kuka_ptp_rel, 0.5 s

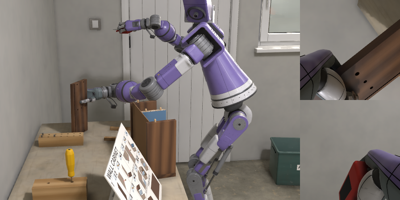R joints 69 59 -21 130 23 -76 -20, 557 -324 452, 67 -66 -34, 73 66 16, 33, tips -3 21 121, 21 65 124, 4 74 126, -16 67 121. L joints 71 23 -67 71 -37 -80 7, 661 271 174, 27 96 0, -96 27 5, 9, tips 15 -34 124, 16 -59 125, 3 -58 124, -12 -57 121. Torso joints 448. Base. Camera -16 2176 791, 16 -94 -29, -99 -16 -1

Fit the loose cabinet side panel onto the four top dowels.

R: PTP_REL {A1 -0.06, A2 0.09, A3 0.08, A4 0.10, A5 0.05, A6 -0.01, A7 0.05}
R: GRIP(17.8)
L: PTP_REL {A1 0.49, A2 0.83, A3 0.64, A4 2.42, A5 0.74, A6 -0.85, A7 -1.94}
L: GRIP(0.0)
